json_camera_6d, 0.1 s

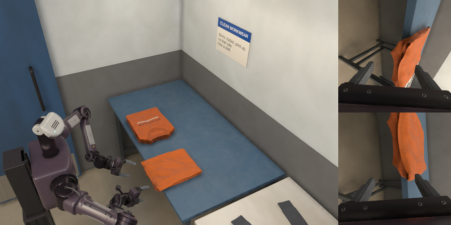R -150 486 1756, 63 1 78, 42 -84 -33, 89. L -248 374 1915, 88 30 36, 43 -83 -35, 92. Base. Camera 2237, -1 -81 -58
{"right": {"position": [-0.150, 0.486, 1.756], "rotation": [-0.654, -0.536, 0.533, 0.422, -0.844, -0.331], "gripper": 0.089}, "left": {"position": [-0.248, 0.374, 1.915], "rotation": [-0.198, -0.461, 0.865, 0.432, -0.833, -0.346], "gripper": 0.092}, "base": [0.000, 0.000, 0.000]}

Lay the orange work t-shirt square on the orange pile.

{"right": {"position": [-0.138, 0.487, 1.767], "rotation": [-0.682, -0.500, 0.534, 0.303, -0.858, -0.415], "gripper": 0.095}, "left": {"position": [-0.235, 0.375, 1.925], "rotation": [-0.157, -0.490, 0.858, 0.309, -0.849, -0.428], "gripper": 0.095}, "base": [0.000, 0.000, 0.000]}
